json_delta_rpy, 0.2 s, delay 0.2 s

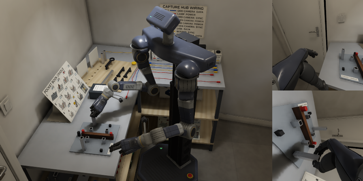R 463 -252 116, 50 -47 -73, 69 72 1, 15, tips 15 31 124, 24 61 125, 6 61 125, -10 43 56, -22 42 51. L 502 175 198, 15 -58 -80, -95 15 -28, 96, tips 15 12 123, 23 -106 124, 6 -106 125, -10 -40 66, -21 -39 60. Base. Camera 925 1011 1260, -44 -67 -60, -82 57 -5

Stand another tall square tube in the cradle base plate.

{"right": {"position": {"x": 0.0, "y": -0.2, "z": -3.0}, "grip": 0.00}}
